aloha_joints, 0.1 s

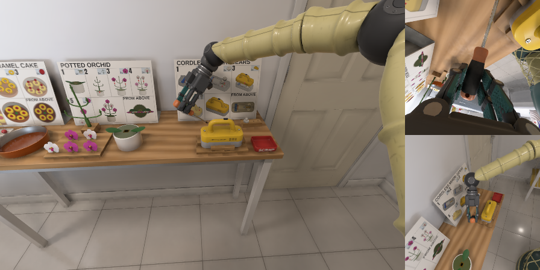R joints 125 7 51 76 -6 -65 91, 758 194 169, -32 51 -79, -84 -54 -1, 32. Torso joints 501. Camera 136 13 513, 78 12 -61, 16 -99 0
[2.185, 0.123, 0.885, 1.331, -0.102, -1.141, 1.591, 0.29, 0.501]

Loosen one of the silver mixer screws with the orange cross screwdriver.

[2.088, 0.199, 0.963, 1.317, -0.001, -1.160, 1.526, 0.20, 0.501]
